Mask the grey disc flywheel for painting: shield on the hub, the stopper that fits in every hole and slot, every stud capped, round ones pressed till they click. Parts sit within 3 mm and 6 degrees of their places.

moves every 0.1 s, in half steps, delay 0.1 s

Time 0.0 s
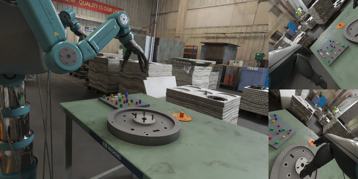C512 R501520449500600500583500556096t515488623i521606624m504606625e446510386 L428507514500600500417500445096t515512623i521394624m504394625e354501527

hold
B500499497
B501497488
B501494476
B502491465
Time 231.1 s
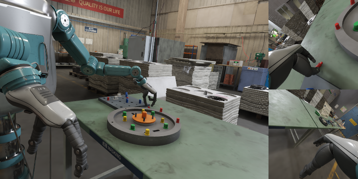C512 R468551321500600500594500467096t515488623i521606624m504606625e385543328 L531578508500600500400500496011t515471624i515435626m506456574e435526508

L500520500
L500512500
hold
L498504500498500500500
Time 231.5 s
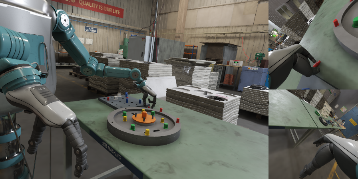C512 R468551321500600500594500467096t515488623i521606624m504606625e385543328 L531582508500600500400500496010t515471624i515435625m506456574e435527507

hold
hold
hold
Lt500496500i500505500
hold
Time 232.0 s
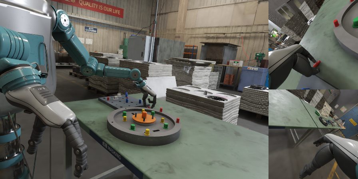C512 R468551321500600500594500467096t515488623i521606624m504606625e385543328 L531582508501600499400500496010t515471624i515435625m506456574e435527507

Lt500496500i501506500
Lt500496500i501507499
Li501507499
Lt500497500i501506500
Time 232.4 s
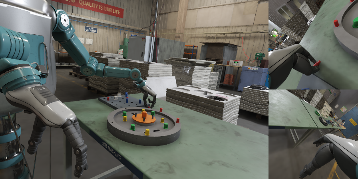C512 R468551321500600500594500467096t515488623i521606624m504606625e385543328 L531582508501600499400501496003t516466624i516441626m506456574e435527507

Lt500499499i501503499
Lt500495498i501506497m500500498
Lt501490497i502510496m500500497
Li501509497
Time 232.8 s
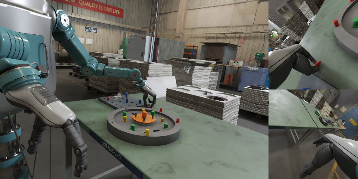C512 R468551321500600500594500467096t515488623i521606624m504606625e385543328 L531582508500600499400500496002t515466624i516443625m506456574e435527507

Lm500500497
Li501509497m500500497
Lm500500497
Lm500500497
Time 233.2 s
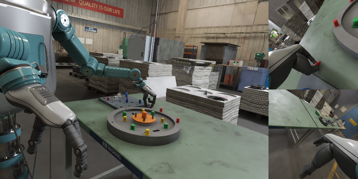C512 R468551321500600500594500467096t515488623i521606624m504606625e385543328 L531582507500600499400500496001t515466624i516443625m506456569e435527507

L500502500
L500498500m500500497
L500488500
L500472500m500500497
L497458507500498500500
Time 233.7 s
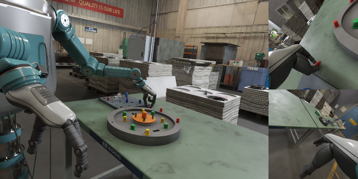C512 R468551321500600500594500467096t515488623i521606624m504606625e385543328 L531580507500600499400500496001t515466624i516443625m506456566e435527507

L492452513500494500500m500500497
L481454533500486500500
L464462558500478500500
L451474576500472500500
